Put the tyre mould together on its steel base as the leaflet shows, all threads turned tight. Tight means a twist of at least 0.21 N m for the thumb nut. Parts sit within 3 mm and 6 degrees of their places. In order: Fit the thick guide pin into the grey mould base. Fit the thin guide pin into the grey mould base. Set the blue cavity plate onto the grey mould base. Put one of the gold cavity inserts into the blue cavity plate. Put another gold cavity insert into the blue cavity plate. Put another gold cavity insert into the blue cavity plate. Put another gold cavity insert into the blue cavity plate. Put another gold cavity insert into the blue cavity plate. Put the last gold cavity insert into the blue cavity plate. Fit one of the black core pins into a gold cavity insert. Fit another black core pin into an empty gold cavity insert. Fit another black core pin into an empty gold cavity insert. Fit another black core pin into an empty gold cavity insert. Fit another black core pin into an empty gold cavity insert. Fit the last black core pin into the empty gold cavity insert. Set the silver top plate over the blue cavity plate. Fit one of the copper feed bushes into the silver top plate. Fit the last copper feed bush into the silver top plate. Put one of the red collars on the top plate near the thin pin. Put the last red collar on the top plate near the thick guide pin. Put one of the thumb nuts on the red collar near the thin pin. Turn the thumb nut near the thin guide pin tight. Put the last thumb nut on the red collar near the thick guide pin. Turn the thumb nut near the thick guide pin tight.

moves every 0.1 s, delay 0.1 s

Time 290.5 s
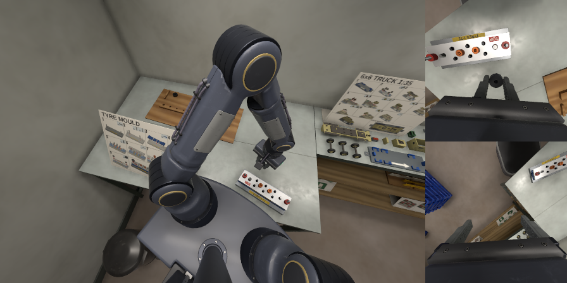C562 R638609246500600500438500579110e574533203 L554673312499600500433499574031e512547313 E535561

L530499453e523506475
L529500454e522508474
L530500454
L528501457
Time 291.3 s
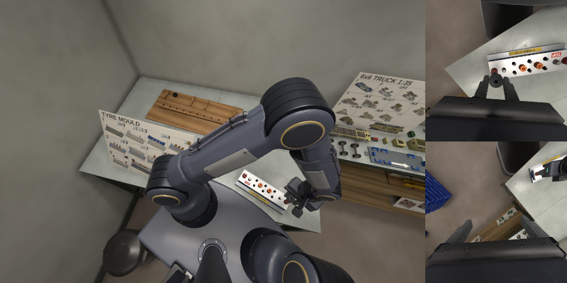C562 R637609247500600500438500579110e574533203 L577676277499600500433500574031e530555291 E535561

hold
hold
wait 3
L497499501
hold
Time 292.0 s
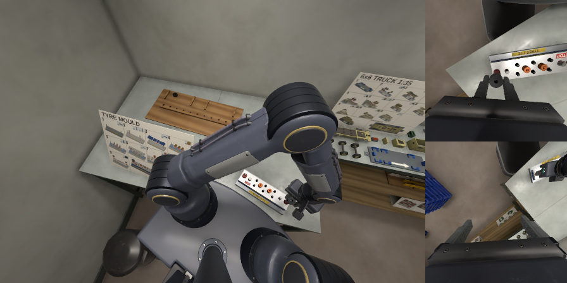C562 R637609247500600500438500579110e574533203 L578677276500600500433500575031e532556290 E535561

hold
hold
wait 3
L499501500
L498503500
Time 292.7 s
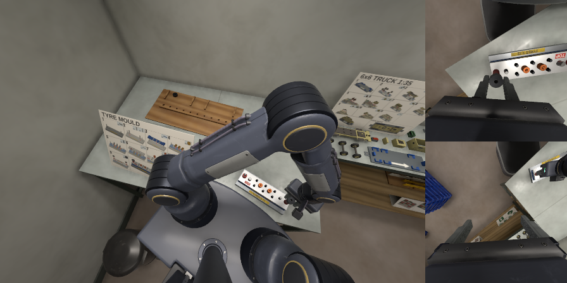C562 R637609247500600500438500579110e574533203 L577677277500600500433500575031e531556290 E535561

L498503500
L498502500
L499501500
L499501500
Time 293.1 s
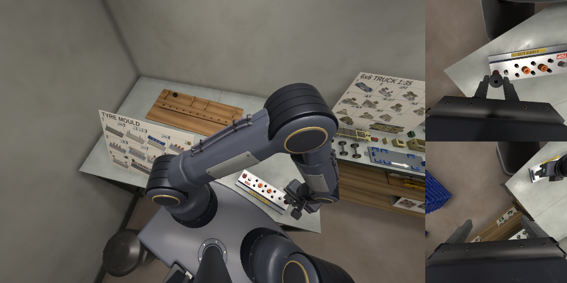C562 R637609247500600500438500579110e574533203 L577679277500600500433500575031e532557290 E535561

L499502500
L499503500
L499504499
L499504499
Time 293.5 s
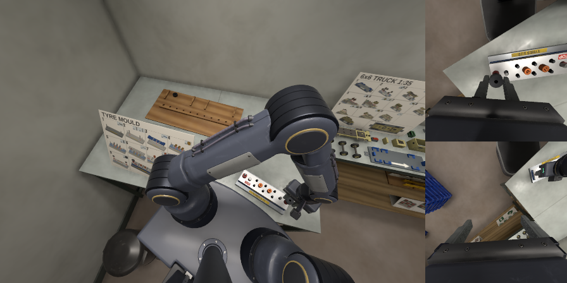C562 R637609247500600500438500579110e574533203 L577680277500600500433500575031e533558290 E535561

L499504500
L499504500
L499504500
L499499500
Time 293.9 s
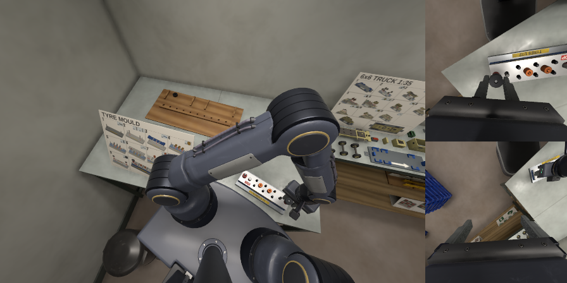C562 R637609247500600500438500579110e574533203 L577682277500600500433500575031e534559290 E535561

hold
hold
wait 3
L499499500500521500500
L499499500500542500500
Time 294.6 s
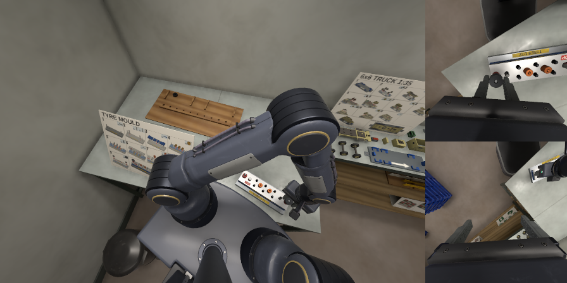C562 R637609247500600500438500579110e574533203 L577682277500600500436500577031e534559290 E535561

L499499500500550500500
L499499500500550500500
L499499500500550500500
L499499500500550500500
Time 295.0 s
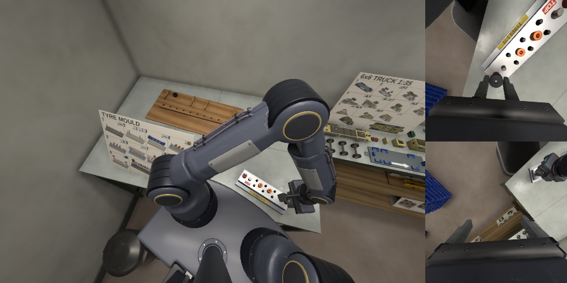C562 R637609247500600500438500579110e574533203 L577682277500600500505500600031e534561298 E535561

L499499500500551500500
L499499500500551500500
L499500500500551500500
L499500500500551500500
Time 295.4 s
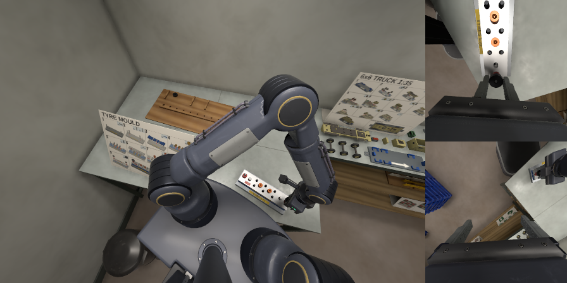C562 R637609247500600500438500579110e574533203 L577682277500600500572500569031e534564306 E535561

L498500499500551500500
L498500499500550501500
L498500499500550501500
L498500499500551500500
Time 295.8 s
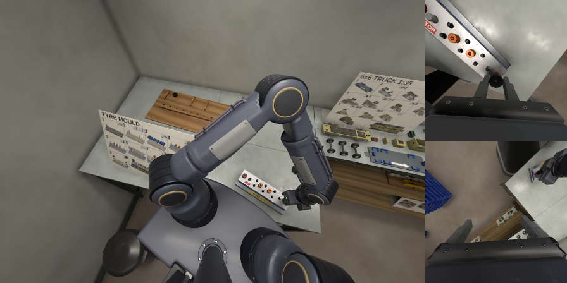C562 R637609246500600500438500579110e574533203 L577682277500600501600500500031e534569313 E535561

L498500499500550501500e500515517
L498500499500550501500
L498500499499551501500
L498500499500550501500
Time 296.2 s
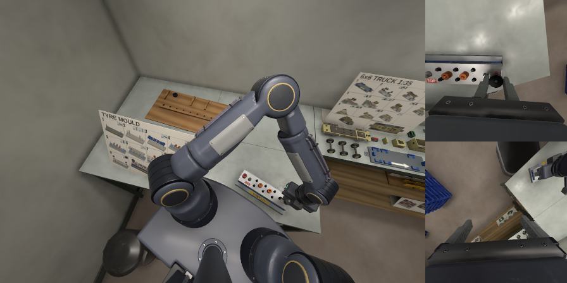C562 R637609246500600500438500579110e574533203 L577682276500600501573500431031e533575320 E535561

L498500500500551501500
L498500500500547501500
L498500500500529500500
hold
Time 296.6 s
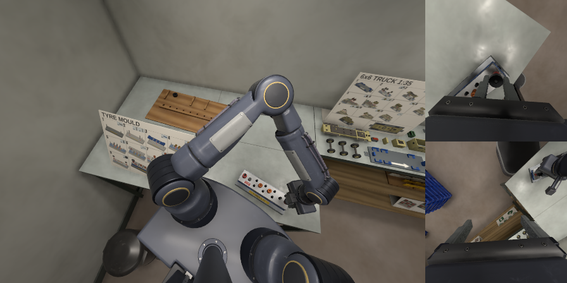C562 R637609246500600500438500579110e574533203 L577682277500600500511500401031e533579324 E535561

hold
hold
L498500500500500501510
L498500500500500501508
hold
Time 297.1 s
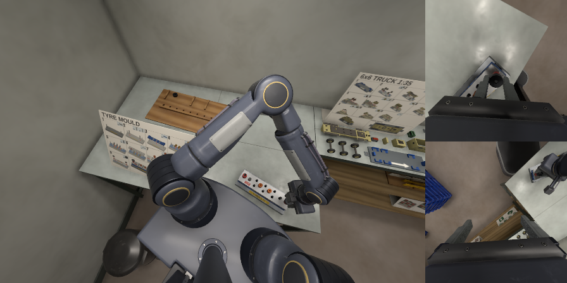C562 R637609246500600500438500579110e574533203 L577682277500600500507500400031e533580325 E535561

hold
hold
hold
L499499499500488499500
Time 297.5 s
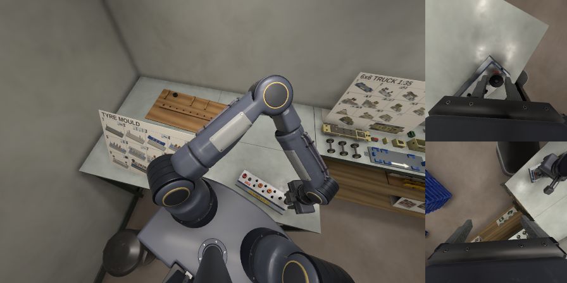C562 R637609246500600500438500579110e574533203 L577682277499600500507500400039e533580325 E535561

L499499499500468499500
L499499500500454500500e501492492
L499499500500449500500
L499499500500449499500
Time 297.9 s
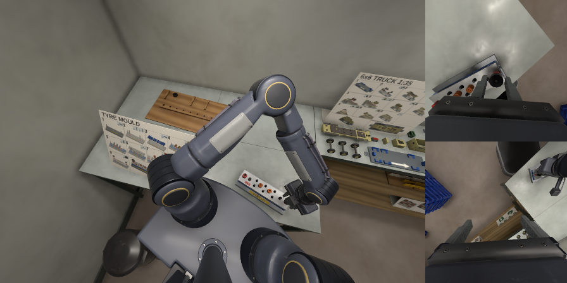C562 R637609246500600500438500579110e574533203 L577682277500600500546500411039e533578323 E535561

L499499500501449499500
L499500500500449500500e501491488
L499499500500449500500
L498499500500449500500
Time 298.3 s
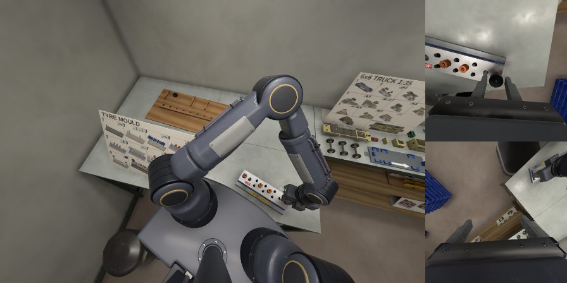C562 R637609246500600500438500579110e574533203 L577682277500600500595500468039e534572318 E535561

L498499499500450500500
L499499500500450500500
L499499500501449500500
L499500500501450500500
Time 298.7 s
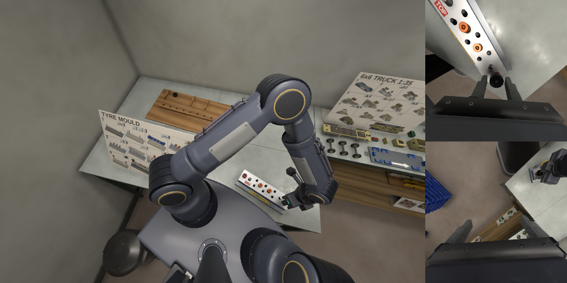C562 R637609246500600500438500579110e574533203 L577682277500600500590500543039e534567311 E535561

L499499500500449499500e501492484
L499499500500448499500
L498499500500449500500
L499499499500449500500
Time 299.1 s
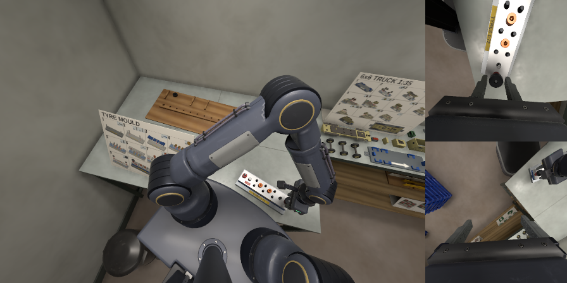C562 R637609247500600500438500579110e574533203 L577682277500600500535500594039e534563303 E535561

L499499499500449500500
L499499500500450499500
L499499500501449499500
L499500500500450500500
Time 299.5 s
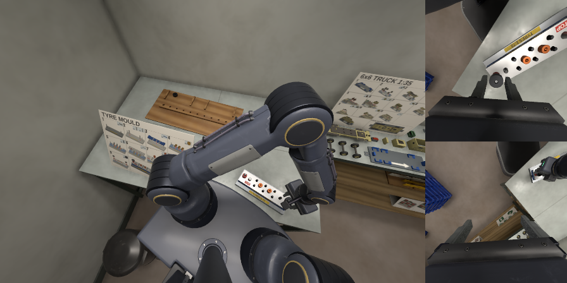C562 R637609247500600500438500579110e574533203 L577682277500600500460500592039e534560294 E535561

L499500500500449500500
L499499500500450500500
L498499499500449500500
L498499499500450500500
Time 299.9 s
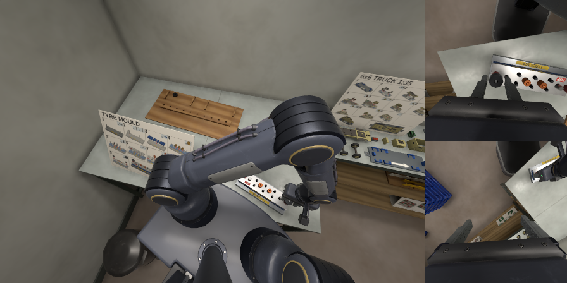C562 R637609247500600500438500579110e574533203 L577682277500600500408500538039e534558284 E535561

L498500500501450500500
L499500500501460499500e500501485
L499499500500482499500
hold
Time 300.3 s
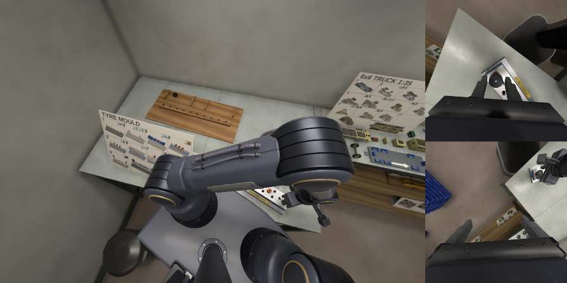C562 R637609247500600500438500579110e574533203 L577682277500600501405500469039e533558275 E535561

hold
hold
L499500499500500500461
hold
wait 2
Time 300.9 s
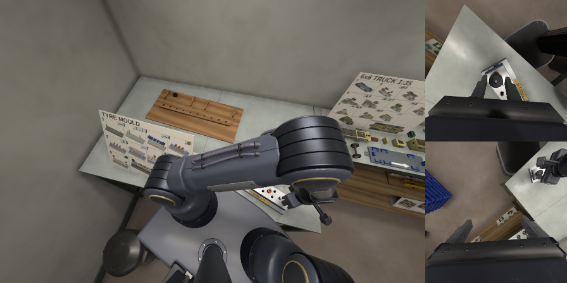C562 R637609247500600500438500579110e574533203 L577682277500600500406500465039e533558276 E535561

hold
hold
L498499500500512500500
L498499500500533500500
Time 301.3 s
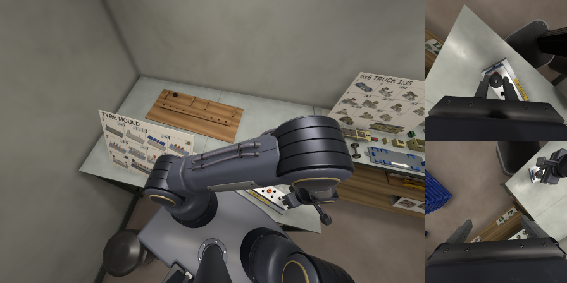C562 R637609247500600500438500579110e574533203 L577682277500600500406500465030e533558276 E535561

L498499500500547500500
L498499500500551500500
L498499500500551500500
L499499500500551500500
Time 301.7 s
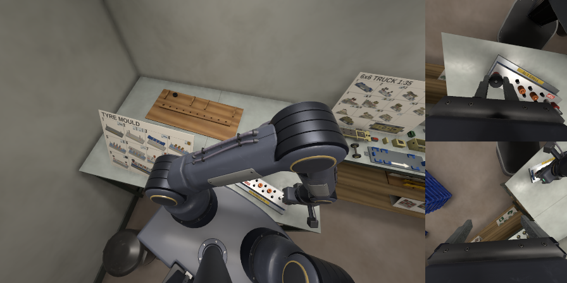C562 R637609247500600500438500579110e574533203 L577682277500600500403500526030e534558283 E535561

L499499500500551501500
L499499500500551500500
L499499500500551500500
L499499500500551501500
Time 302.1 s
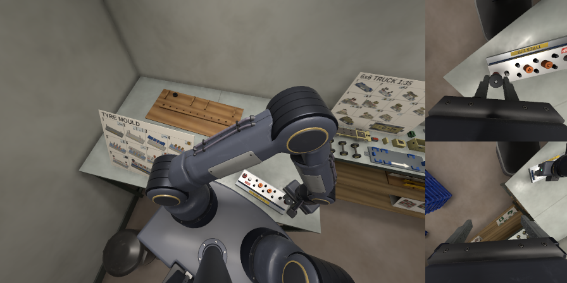C562 R637609247500600500438500579110e574533203 L577682277500600500450500586030e534559292 E535561

L499500500500551500500
L499500500500552500500
L499500500500551500500
L499500500500551500500
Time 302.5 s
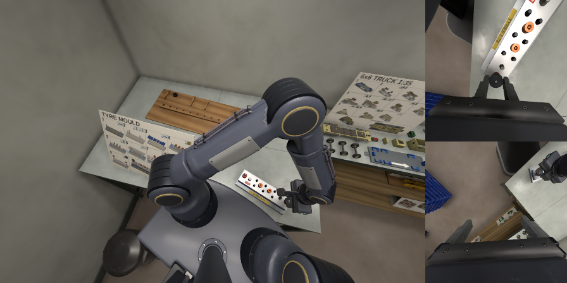C562 R637609247500600500438500579110e574533203 L577682277500600500525500597030e534563301 E535561

L499500500500551500500
L499500499500551500500
L499500499500551501500
L498500499500551501500e500515520
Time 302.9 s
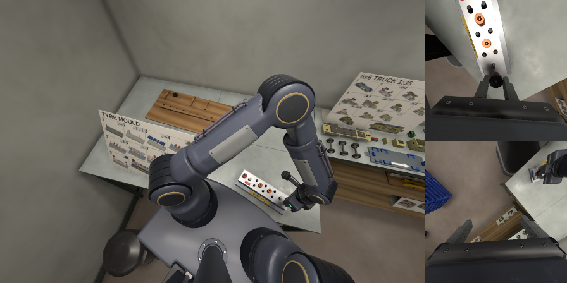C562 R637609247500600500438500579110e574533203 L577682277500600500586500551030e534567310 E535561

L498500499500552500500
L498500499499552501500
L498500499499551501500
L498500499500551500500
